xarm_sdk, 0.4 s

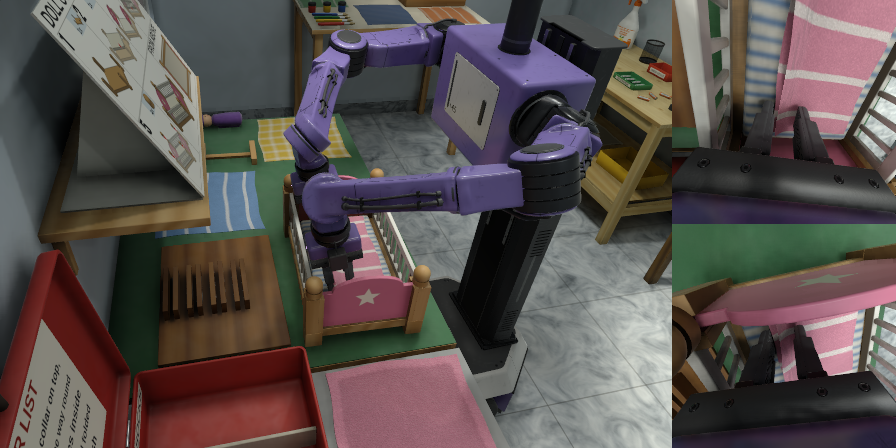R 486 86 83, -17 2 -99, -98 8 17, 26. L 501 279 82, -17 1 -99, -98 8 17, 26. Base. Camera 734 933 793, -24 -73 -63, -96 27 5
right.set_servo_cartesian([486.4, 86.2, 83.1, 170.1, 0.2, -94.4])
right.set_gripper_position(236)
left.set_servo_cartesian([501.0, 279.4, 82.4, 170.1, -0.1, -94.4])
left.set_gripper_position(239)
base.move(0.0, 0.0, 0.0)

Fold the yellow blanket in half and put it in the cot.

right.set_servo_cartesian([488.8, 85.1, 87.0, 170.1, 0.1, -94.4])
left.set_servo_cartesian([503.3, 279.1, 86.2, 170.1, -0.1, -94.4])
